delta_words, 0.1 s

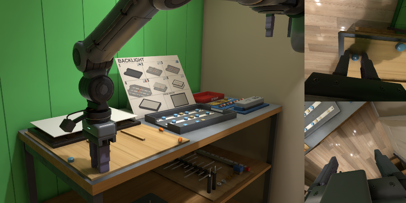R 490 -27 1040, 0 100 0, 95 0 31, 94. L -138 321 646, 0 100 0, -62 0 78, 30. Base. Camera 342, 0 22 97, 100 0 0

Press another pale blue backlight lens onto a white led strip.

R right 0 L right 0 tipaway 0 close 28 B500500500
